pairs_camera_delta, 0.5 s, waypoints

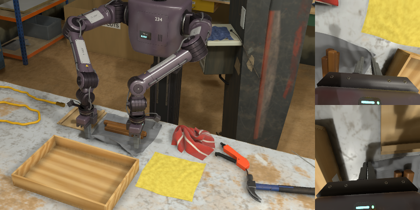R -324 138 1824, -3 85 52, 37 -48 80, 2. L -91 172 1734, -3 85 52, -19 50 -84, 22. Base. Camera 1114, 3 -85 -53

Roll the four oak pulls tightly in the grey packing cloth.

R: position x=+0 y=+0 z=+0 rotation rx=+0.0 ry=-0.2 rz=+0.1 grip=+2 | L: position x=+1 y=+14 z=+0 rotation rx=+0.5 ry=-15.3 rz=-9.5 | base forward=+1 left=+0 turn_left=+0.0
